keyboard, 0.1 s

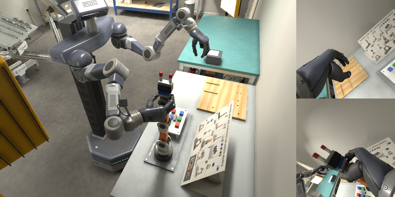R 46 524 589, 39 1 92, 92 0 -39, 39, tips 15 22 124, 24 78 126, 6 73 126, -10 40 66, -21 39 60. L 273 565 988, 5 99 -11, -82 11 56, 23, tips 15 -28 125, 24 -66 126, 7 -66 126, -10 -40 66, -21 -39 59. Base. Camera 972, -2 67 74, 100 3 0

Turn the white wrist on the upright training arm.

R> x4 thumb 0 3 -1
